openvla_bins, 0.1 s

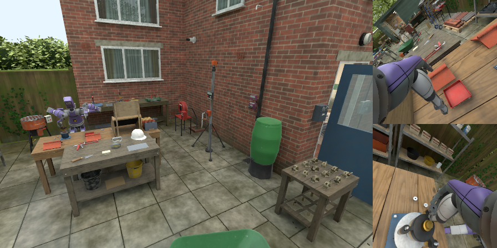R -2163 43 3120, -1 94 34, -100 -2 3, 22, tips 14 26 124, 24 64 126, 7 63 125, -10 40 66. L -1789 -125 3238, -1 94 34, -41 -31 85, 72, tips 15 12 123, 15 -106 124, 6 -44 74, -10 -40 66. Base. Camera 2097, 1 -94 -34

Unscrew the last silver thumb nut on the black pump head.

128 128 128 127 104 120 10 128 133 126 128 125 127 128 126 127 128 128 127 128 128 128 128 128 128 191 128 128 128 128 128 128 128 128 128 128 128 128 128 128 128
